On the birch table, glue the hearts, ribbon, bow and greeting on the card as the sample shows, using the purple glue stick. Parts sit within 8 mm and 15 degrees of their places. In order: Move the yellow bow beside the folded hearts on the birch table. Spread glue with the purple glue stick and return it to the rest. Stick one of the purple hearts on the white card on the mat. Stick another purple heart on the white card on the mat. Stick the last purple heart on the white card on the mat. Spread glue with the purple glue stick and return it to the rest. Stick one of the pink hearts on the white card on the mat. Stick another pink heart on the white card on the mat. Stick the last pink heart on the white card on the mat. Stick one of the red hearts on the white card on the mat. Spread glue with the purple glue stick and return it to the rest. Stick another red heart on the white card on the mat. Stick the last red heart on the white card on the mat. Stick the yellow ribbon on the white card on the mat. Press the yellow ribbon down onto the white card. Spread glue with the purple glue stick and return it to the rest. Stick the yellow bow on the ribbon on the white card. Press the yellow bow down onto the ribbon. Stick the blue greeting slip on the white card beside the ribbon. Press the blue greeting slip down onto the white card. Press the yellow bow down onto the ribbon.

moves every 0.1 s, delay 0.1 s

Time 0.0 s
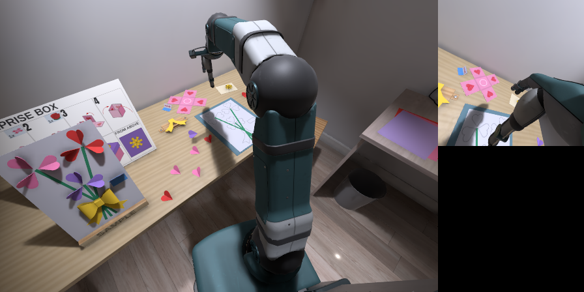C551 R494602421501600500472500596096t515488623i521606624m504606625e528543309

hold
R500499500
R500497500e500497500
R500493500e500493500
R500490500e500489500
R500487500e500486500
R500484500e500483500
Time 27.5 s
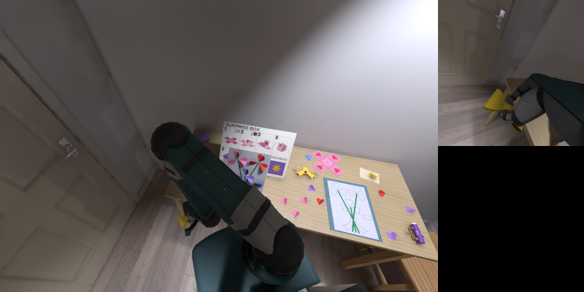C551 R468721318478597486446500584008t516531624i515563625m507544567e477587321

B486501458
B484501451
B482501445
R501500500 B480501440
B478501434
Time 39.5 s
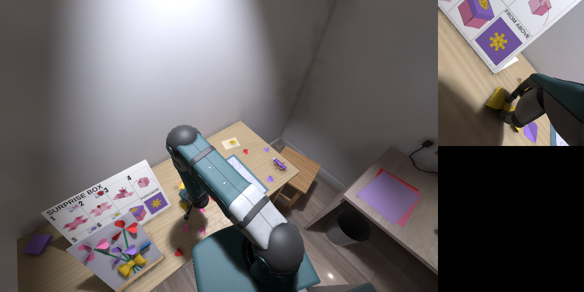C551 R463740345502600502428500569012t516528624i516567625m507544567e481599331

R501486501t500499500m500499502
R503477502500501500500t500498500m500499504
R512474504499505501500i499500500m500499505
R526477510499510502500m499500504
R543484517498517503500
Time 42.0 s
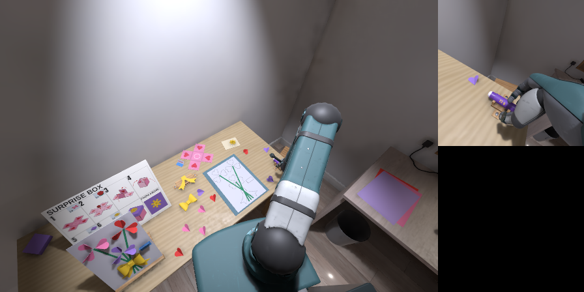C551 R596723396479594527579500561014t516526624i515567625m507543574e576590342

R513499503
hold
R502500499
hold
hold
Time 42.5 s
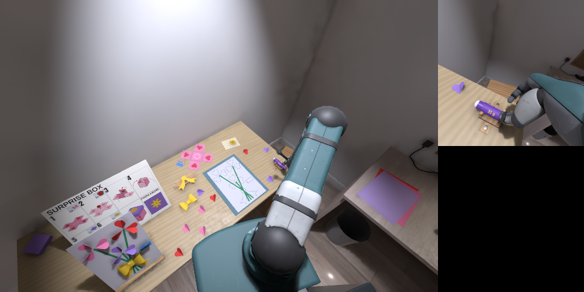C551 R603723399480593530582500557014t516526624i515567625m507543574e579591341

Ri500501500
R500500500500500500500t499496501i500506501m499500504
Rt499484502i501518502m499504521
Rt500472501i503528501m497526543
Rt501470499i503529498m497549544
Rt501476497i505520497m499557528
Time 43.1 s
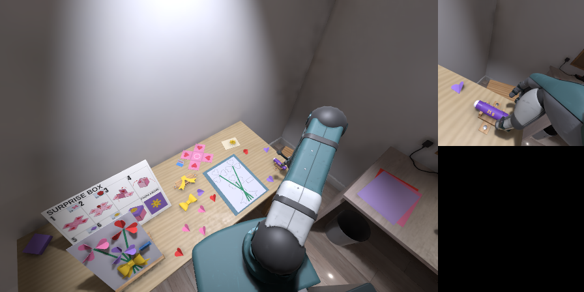C551 R603723398480593530582500557051t515506626i517591627m504555608e579591341

Ri504510498m501534510
Rm501520500
Ri501501500m500508499
Rt500505501i500492501m500495499
R499502501t500511501i500489501m500488500
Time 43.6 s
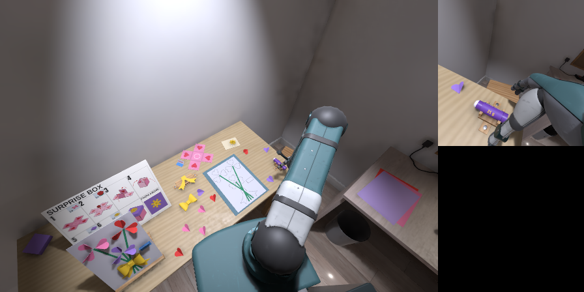C551 R603723398480593530582500557096t516488623i521605624m504605625e579591341

R498505504500499500500t500515501i500487500m500488500
R495511508500498500500t499512500i500489500m500488500
R493516511500498500500t499511500i500488500m500488500
R493520512500498500500t500512500i500487500m500488500
R493520511500498500500t500512500i500488500m500489500
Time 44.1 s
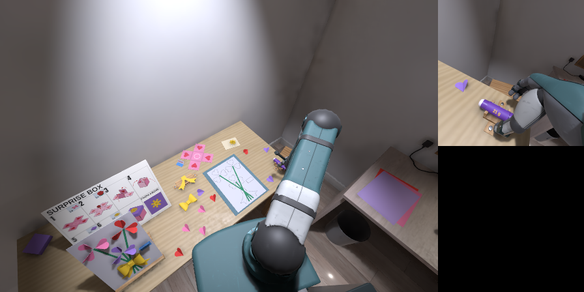C551 R601728402479593529581500559063t515507625i521585625m504585625e578595343

R496518507t500510500i500495500m500495500
R498514503t500502500i500496500m500496500
R500510501t500502500m500498500
R500507500i500497500
R500504500t500502500i500499500
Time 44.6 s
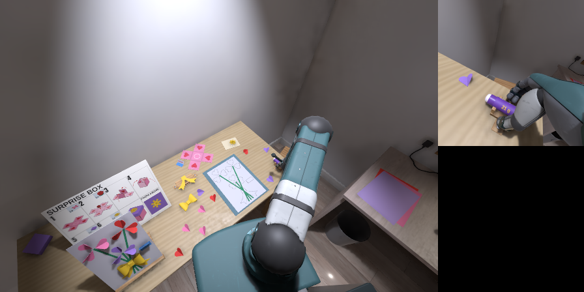C551 R599736405478593529580500560043t515517625i521575625m504576625e577604346

Rt500504500i500498500m500498500
Rt500501500i500501500m500499500
hold
Rt500505500i500495500m500495500
Ri500495500
Rt500505500i500495500m500495500
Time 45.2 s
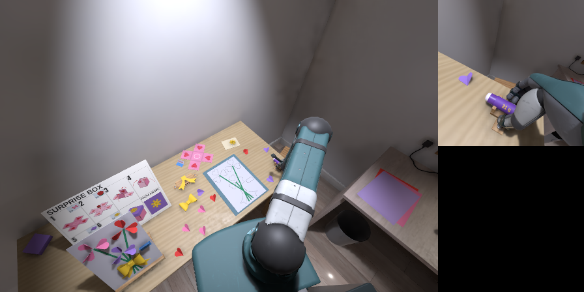C551 R599737405478593529580500560036t515521625i521572625m504572625e577605346

Rt500505500i500495500m500495500
Rt500505500i500495500m500495500
Rt500505500i500495500m500495500
Rt500505500m499500500
Rt500505500i500500499m500501500
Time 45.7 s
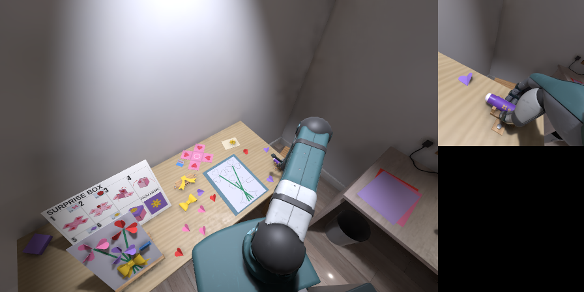C551 R599737405478593529580500560022t515528625i521566626m504566626e577605346

Rt500504499i500496499m500498499
Rt501510497i500491498m500494498
Rt501516494i499487496m500492497
Rt501517494i499487496m500492497
Rt501518494i499487496
hold
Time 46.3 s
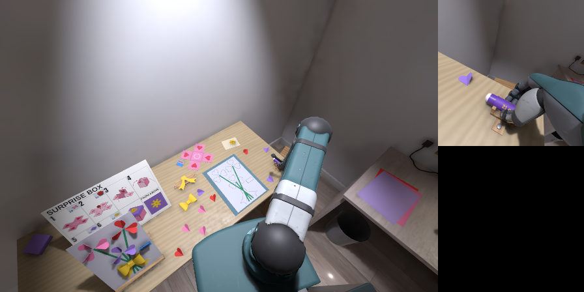C551 R599737405478593529580500560019t515531624i521564625m504565625e577605346

hold
R500499500
R500498500
R500493500
R500487500
R500478499500499499500
R498472498500498498500
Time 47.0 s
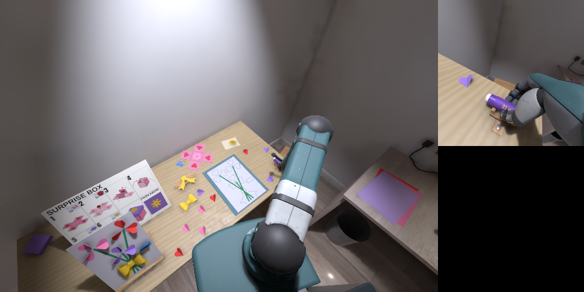C551 R599734405478593529580500560019t515530624i520564625m504565625e577602346

R490470496499493495500
R480474492498487490500
R468484487497479484500
R459494484496473479500
R453499482496469476500
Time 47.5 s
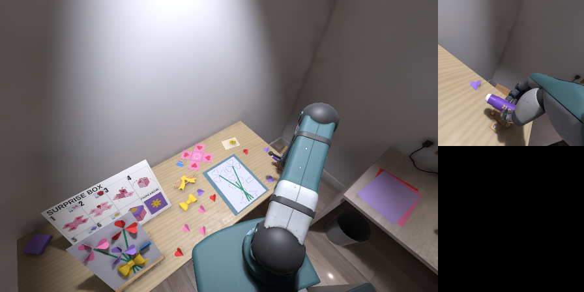C551 R592721401487596524567491574019t515530624i520564625m504565625e573589344

R451500481497468475500
R450501480498468475500
R450501479499468474500
R450502479500468473500
R451502479501468473500
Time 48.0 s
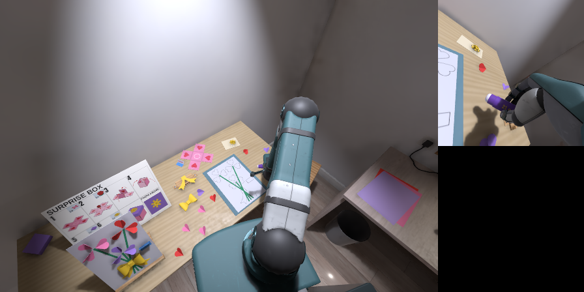C551 R569721390520596521508477597019t515530624i520564625m504565625e560588348

R451502478502468473500
R451502478503468472500
R452503477504468472500
R453504477506469472500
R456504477507470473500
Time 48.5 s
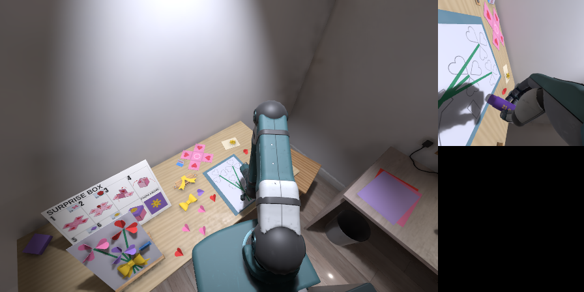C551 R546721379546576546443486581019t515530624i520564625m504565625e541597354

R459503478508472474500
R467502483507478479500
R478502489506485486500
R488501495503492493500
hold
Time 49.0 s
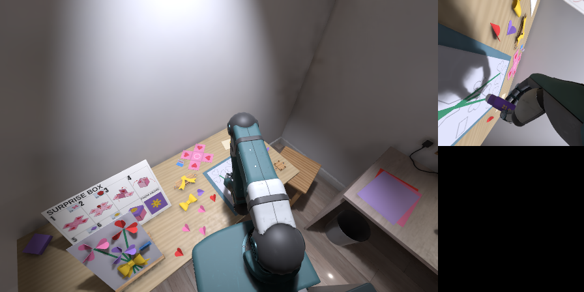C551 R528721370546549575413508548019t515530624i520564625m504565625e523609355

R499500500
hold
hold
R500501500
R500502500
R500504500
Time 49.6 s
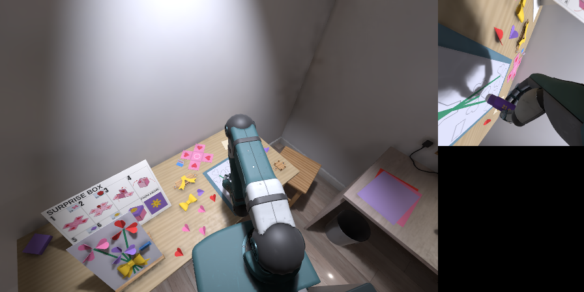C551 R526722370545547576412509546019t515530624i520564625m504565625e522610355

R500505500
R500505500
R499505500
R499505500
R499506500
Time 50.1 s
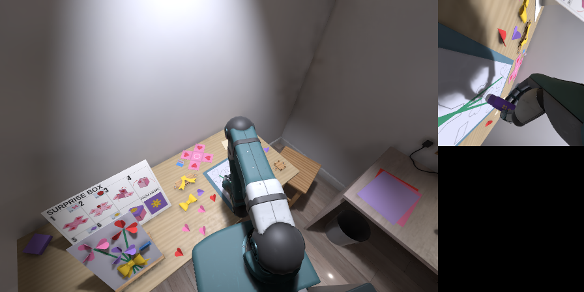C551 R526724370544547576412509546019t515530624i520564625m504565625e522612355

R500506500
R500505500500500500500
R500504500
R499504500
R500504500
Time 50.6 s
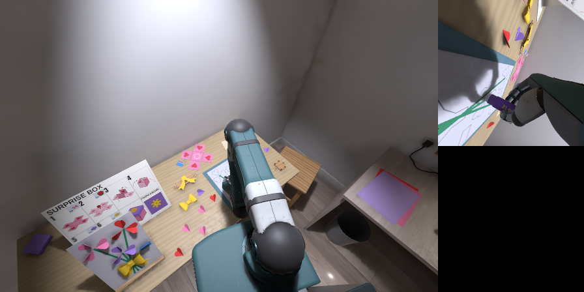C551 R526727370544547576412509546019t515530624i520564625m504565625e522615355

R500504500
R500504500
R500504500
R500503500
R500504500
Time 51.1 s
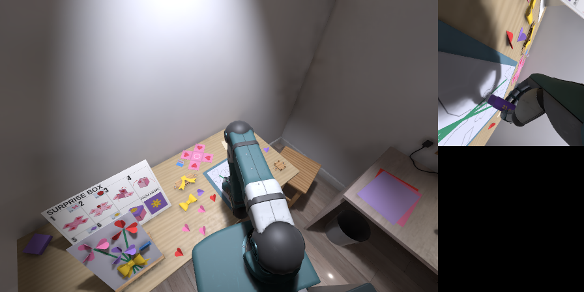C551 R526729370544547576412509546019t514531624i520564625m503565625e522617355

R500500500
hold
hold
hold
hold
hold
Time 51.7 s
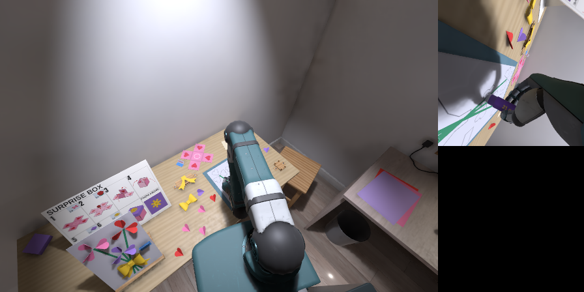C551 R526729370544547576412509546019t514530624i520564625m503565625e522617355

R500501500
R500503500
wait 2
R500498500
R500494499
R499494496500499500500
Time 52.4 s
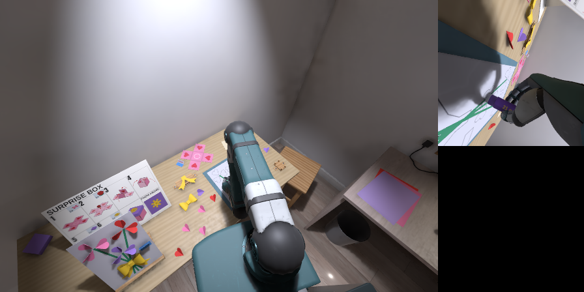C551 R526729370544547576412509546019t514530624i520564625m503565625e522617355

R498498492
R498504494
R499508498
R500506500
R500502499
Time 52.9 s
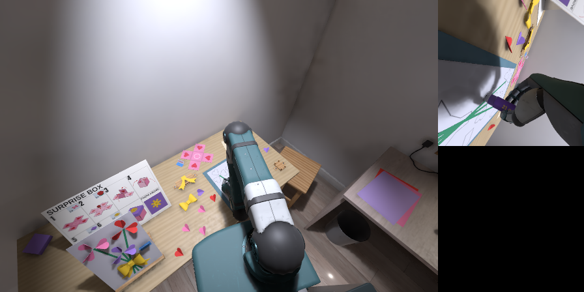C551 R525729368543547577411509545019t514530624i520564625m503565625e521618355

R500497499
R501493500
R503493504
R506495510500502500500
R513497521500505500500
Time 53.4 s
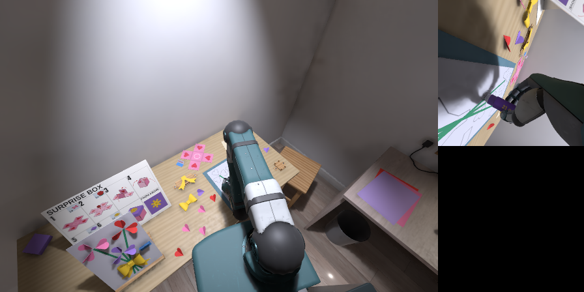C551 R526727368544547577411509545019t514530624i520564625m504565625e521616355

R518499529500507500500
R518501528500506500500
R514503521500504500500
R507506511
R502509503500501500500
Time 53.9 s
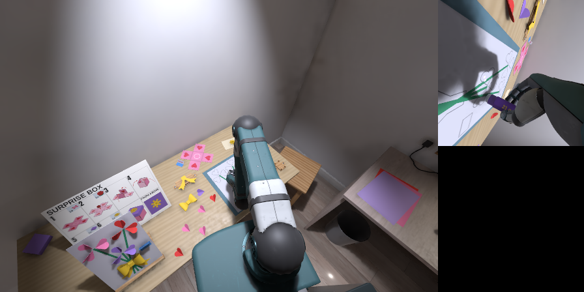C551 R533727380551547572416509553019t514530624i520564625m504565625e529612356

hold
hold
R500498499
R501494500
R504494503500501500500
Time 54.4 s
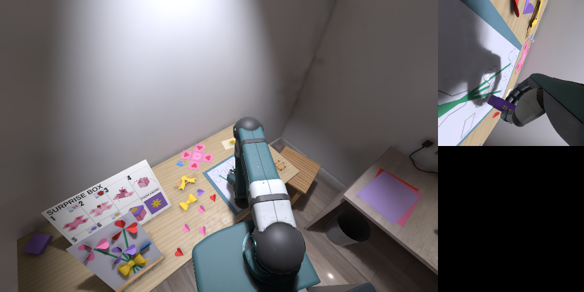C551 R534729381551547572416509554019t514530624i520564625m503565625e529613356

R507498505500502500500
R505504504
R502508501
hold
hold
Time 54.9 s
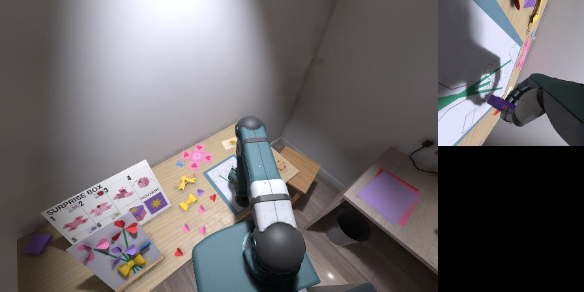C551 R536729383552547571417509555019t514530624i520564625m503565625e531613356

R500497500t504518494i500487496m501493498
R499493500
R491492499500497500500
R481495497500495500500
R470500496500492500500
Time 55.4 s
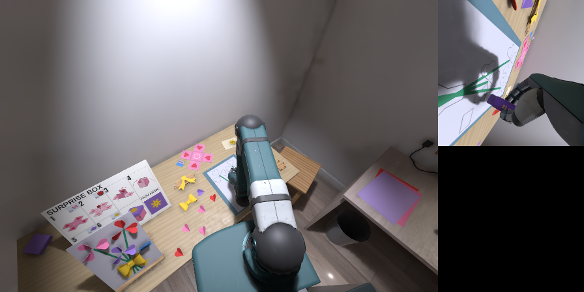C551 R534727382551547572416509554019t516530624i521564625m504565625e530611356

R466503496500491500500
R477507497500494500500
R491509498
hold
hold
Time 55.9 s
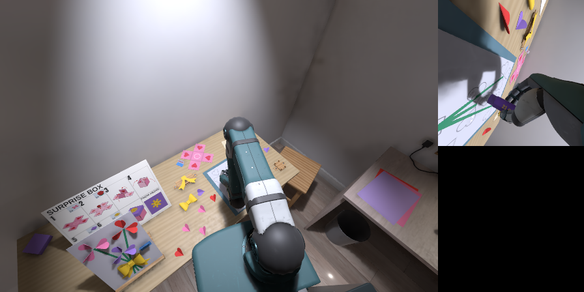C551 R523729381543547577411509545019t515530624i521564625m504565625e521613355

R499498499
R499495500
R497495503500499500500
R494498505
R495503504500499500500
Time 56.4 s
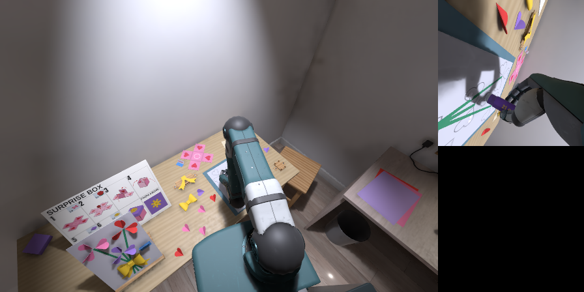C551 R522728381543547577411509544019t516530624i521564625m504564625e520612355

R498507502
R500506500
hold
hold
hold
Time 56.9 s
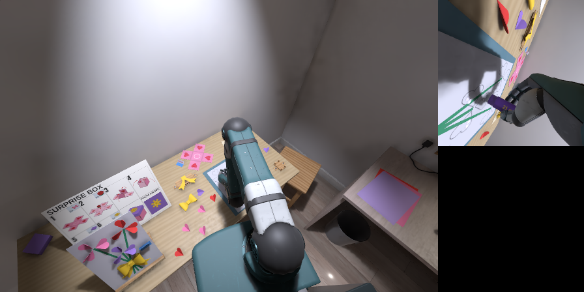C551 R520729383542547578410509543019t514530624i521564625m504565625e519613355

R500501499
R501499499
R501493500
R502487501499501501500
R508483503498505505500
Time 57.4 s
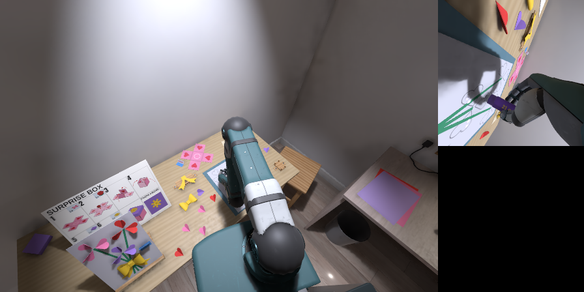C551 R521728382542547577410509543019t515530624i521564625m504564625e520612354

R517483505496510510500
R529488510493518517500
R540493514491524523500
R547496515491529526500
R550496516493531528500
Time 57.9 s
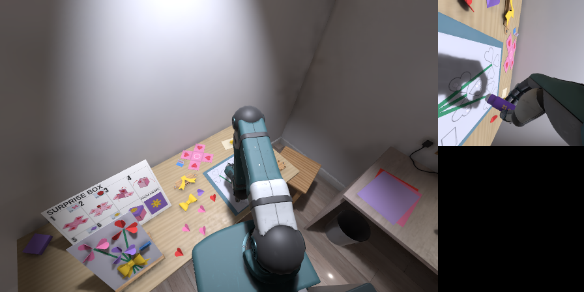C551 R532722386546564561423495564019t516530624i521564625m504564625e530600354

R551497516494532528500
R551497515495532528500
R551498514496532528500
R552498514498533527500
R553498515499533527500
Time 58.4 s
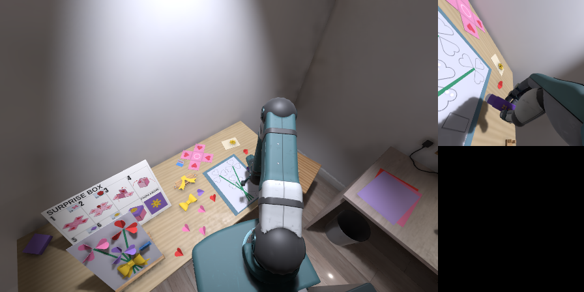C551 R557722393531591529478477595019t516530624i521564625m504564625e550591351

R553499514500533527500
R553499512501533526500
R553499512502533525500
R552500511503532524500
R550503510503531522500
